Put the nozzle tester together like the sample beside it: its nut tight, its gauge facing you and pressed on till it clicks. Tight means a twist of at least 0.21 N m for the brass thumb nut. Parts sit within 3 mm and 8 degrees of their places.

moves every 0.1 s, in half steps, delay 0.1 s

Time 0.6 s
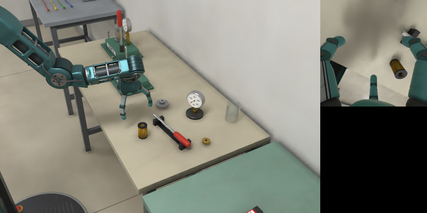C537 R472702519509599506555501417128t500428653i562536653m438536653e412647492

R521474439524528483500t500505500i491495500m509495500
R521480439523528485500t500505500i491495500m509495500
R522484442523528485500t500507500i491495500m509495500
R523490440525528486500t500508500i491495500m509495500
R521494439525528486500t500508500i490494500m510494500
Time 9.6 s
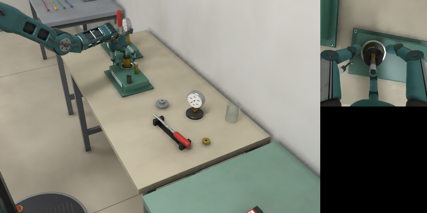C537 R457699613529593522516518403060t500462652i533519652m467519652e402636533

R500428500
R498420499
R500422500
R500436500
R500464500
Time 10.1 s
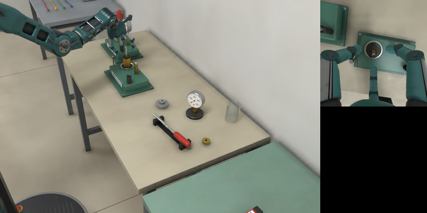C537 R457680614529593522516518403060t500462652i533519652m467519652e402637532

R500486500
hold
hold
hold
B504500493
B511500482
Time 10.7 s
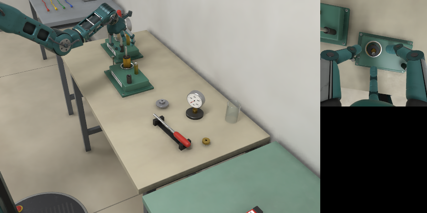C537 R457677614529593522516518403060t500462652i533519652m467519652e402637533

B520499467
R510504500 B528499455
B535498444
R510504497 B541498436
B545497428
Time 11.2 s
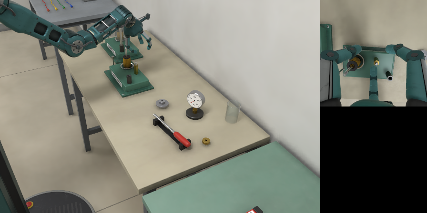C537 R483677603532593518504518402060t500462652i533519652m467519652e419636529

B548497423
B549496419
B550496420
R502500497 B549496422
B546497428
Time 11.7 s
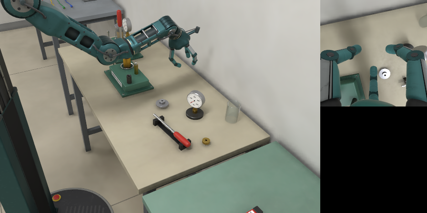C537 R536677566535593509476518404060t500462652i533519652m467519652e454637513

B540497436
R494496501 B535498445
B529498455
B521499467
R498500503 B512499480
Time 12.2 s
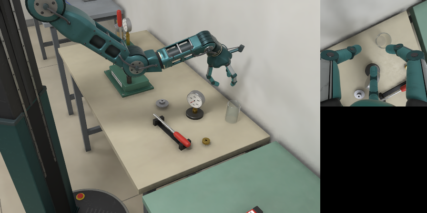C537 R571677527536593501456518412060t500462652i533519652m467519652e479636494

R497498505
R495496507
R494496505
hold
hold
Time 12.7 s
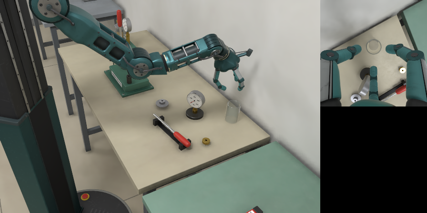C537 R575677522536593500453518414060t500462652i533519652m467519652e482636491

hold
hold
hold
hold
R500500500500502497500t500495500i504502500m496502500
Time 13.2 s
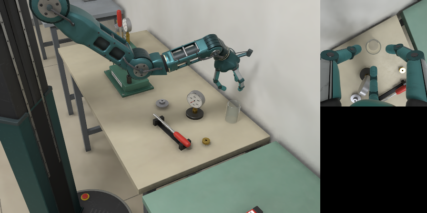C537 R575677521536593500453518414060t500462652i533519652m467519652e482637491

R504506501500506493500t500490500i509505500m491505500
R509532501499510484500t500489500i510506500m490506500
R509558501499514480500
R507566500498512482500
R504554501499508487500
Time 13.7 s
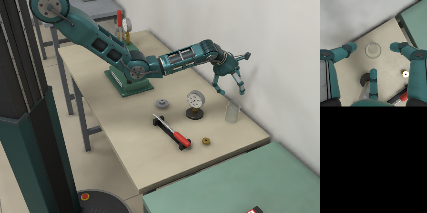C537 R576683521544590496449522417081t500451652i542524652m458524652e478640492

R503530500500504493500
R500512500
hold
hold
hold
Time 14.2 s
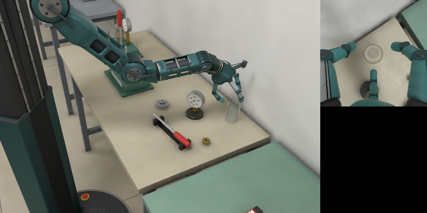C537 R577691521550587495447525419084t500450652i543525652m456525652e476642492

hold
hold
R502498501
hold
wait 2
R500524500
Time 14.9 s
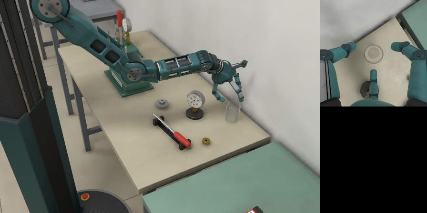C537 R577690521549587495447525419084t500450652i543525652m456525652e476642492

R501546498
R500562497
R500560500t500503500i498499500m502499500
R500550500t500508500i493496500m507496500
R500532500t500512500i490494500m510494500
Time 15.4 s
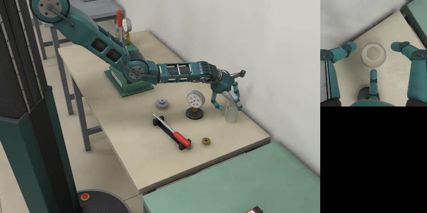C537 R577703521549587494447525419082t500451652i543525652m457525652e478640493

R500516500t500512500i490494500m510494500
Rt500510500i490494500m510494500
R500496500t500503499i495497499m504498499
R498490499t500506498i491495497m508496498
R500478500t500510497i486492495m513493496
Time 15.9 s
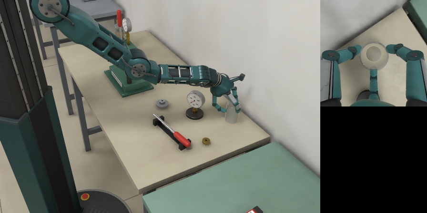C537 R577705521549587495447525419059t500463652i533519653m467519652e480638493

R500468500m511494497
R500462500i488493496m509495497
R498462499
R500474500
R498490499
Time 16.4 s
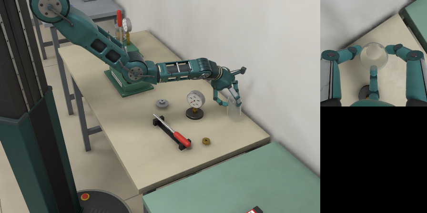C537 R577697521550587495447525419056t500463652i532518652m470517651e477641492

R500498500
Rt500510497i489492496
R499496502i489492496
R489476509500496500500i489492496
R473452520500492500500i489492496m508494497
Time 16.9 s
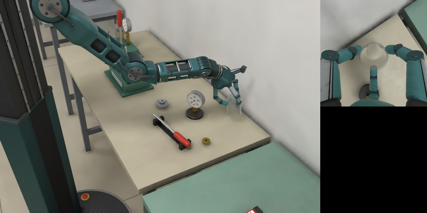C537 R577696521549587495447525419056t500463652i532518652m470517651e477641492

R450438536500484500500i489491496m508494497
R428440550500478500500i490491496m508494497
R417446559500476500500i490491497m508494498
R413454564500474500500i490491497m508494498
R412460565500472500500i490491496m508494497
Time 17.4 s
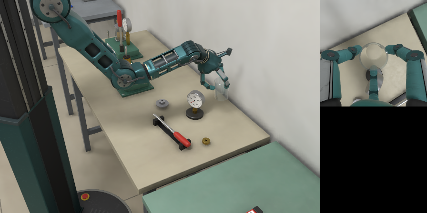C537 R561681533550586503462525411056t500463652i532518652m470517652e466649493

R412464565500472500500i490490496m508494497
R409466566499472502500i490490496m508494497
R408470567499472502500i490490496m507494497
R408470567502470501500i490490496m507494497
R408472567502470501500i491490496m507494497
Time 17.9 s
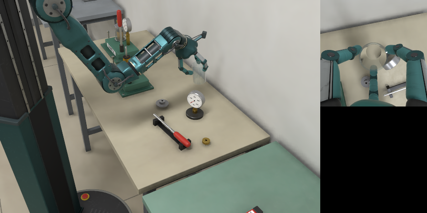C537 R538673550548586515485525404056t500463652i532518652m470517651e456654495

R408474567500472503500i491490497m507494498
R408476567499472502500i491490497m507494498
R408476567500470500500i491489497m507494498
R408478567500470500500i491489496m507494497
R408480567502472501500i491489496m507494497
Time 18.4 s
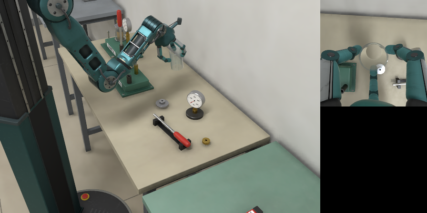C537 R514666568543586527510525404056t500463652i532518652m470517651e449655499

R408480567502472501500i491489497m507494498
R408482567500470503500t500511497i491489497m507494498
R409482570499470502500i491489497m506494498
R410484568500472500500i491489497m506494498
R408484567502472501500i491489497m506494498
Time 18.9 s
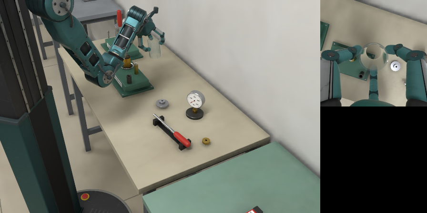C537 R491661586534587536533525409056t500463652i532518652m470517651e445655505

R407488566502470501500i491489497m506494498
R407490569502470501500i491489497m506494498
R407494569500470500500i491488497m506494498
R409496566500472500500i491488497m506494498
R425506554502476501500i491488496m506494498
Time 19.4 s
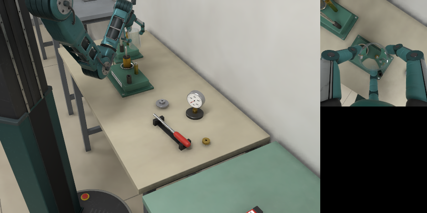C537 R466659603524587544556525421056t500463652i532518652m470517651e440652514

R444514541502482501500i491488496m506494498
R471512521i491488496m505494498
R488504506i491488496m505494498
Ri491488496m505494498
R501500498i491488496m505494498
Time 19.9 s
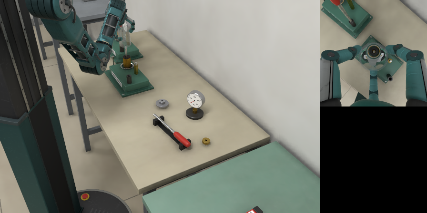C537 R456661611519586546563525427056t500463652i532518652m470517651e437650519

Ri492488496m505494498
R500500500500498500500i492488496m505494498
R502508501497498500500i492488496m505494498
R504520505493500503500i492488497m505494499
R504542508489502505500i492488497m505494498
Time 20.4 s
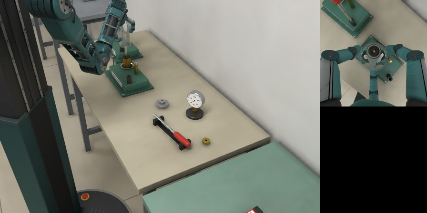C537 R456662611518587545564525427056t500463652i532518651m470517651e437650519

R506564512485500507500i492488497m505494498
R505580511485500507500i491488497m505494498
R504586508490500503500i491488497m505494498
R500586503494500501500i491488496m504494498
R498580499i491488496m504494498
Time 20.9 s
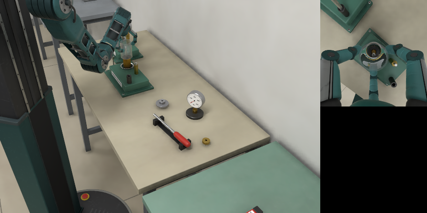C537 R457681613515592536563519424056t500463652i532518652m470517652e438649520

R498562499i491488496m504494498
R500544497i491488497m504493499
R500524500t500506498i496494498m502497499
R501510498t500499500i499500500m501500500
Ri501500500m499500500
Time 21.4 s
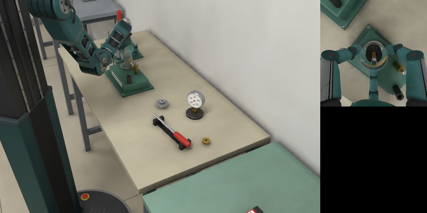C537 R457693613515592535562519424056t500463652i532518652m470518652e437651518

Rt500499500i501501500m498501500
R500502500t500499500i502501500m497501500
Rt500498500i502501500m497502500
Rt500491500i507504500m492505500
Ri507504500m492505500
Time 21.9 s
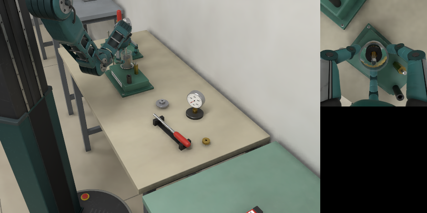C537 R457693613515592535562519424063t500460652i535520652m467519652e437651518

Rm493504501
hold
hold
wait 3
R500472500
R500446500
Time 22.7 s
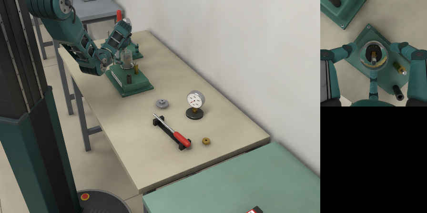C537 R457693613515592535562519424079t500452652i541524652m459524653e437651518

R501426498
R507428490503500500500t500502501i498499501m502499500
R525438464508502499500t500508501i493496501m507496500
R543456435514502498500t500512500i490494500m510494500
R558476411513502495500t500512500i490494500m511494500
